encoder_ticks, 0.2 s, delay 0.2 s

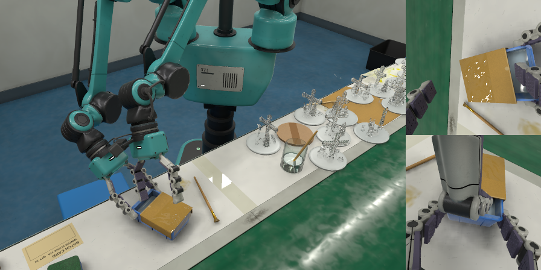R joints 13 73 154 51 81 -83, 683 -126 35, 33 72 -62, 91 -41 0, 77. L joints -30 65 137 -32 73 5, 718 -69 88, 51 29 -81, -36 -78 -51, 116. Torso joints 191. Camera 1197 103 679, -78 -12 -62, -16 99 1
2195,2882,3802,2633,2967,1103,77,1707,2784,3610,1684,2876,2106,116,191

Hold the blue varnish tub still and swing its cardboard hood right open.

2196,2882,3802,2634,2968,1103,72,1712,2800,3618,1687,2872,2110,116,191
